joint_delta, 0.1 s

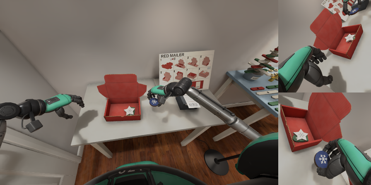R joints 16 47 -29 118 44 -64 8, 437 -155 124, 0 2 -100, 84 55 1, 52, tips 15 15 124, 22 82 125, 4 82 125, -13 75 122, -27 77 109. L joints -10 32 16 125 62 -74 -31, 400 258 173, 14 -12 -98, -74 64 -18, 53, tips 15 -13 124, 21 -81 125, 4 -81 125, -13 -81 122, -27 -83 109. Torso joints 331. Base. Head -8 46. Camera 99 -11 606, 65 -10 -75, -14 -99 1

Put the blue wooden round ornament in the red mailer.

R598418411435556481360485t502517498i499487499m500497500r500500500l500500500 L500500500499501500499501t500500500i500500500m500500500r500500500l500500500 B500500500
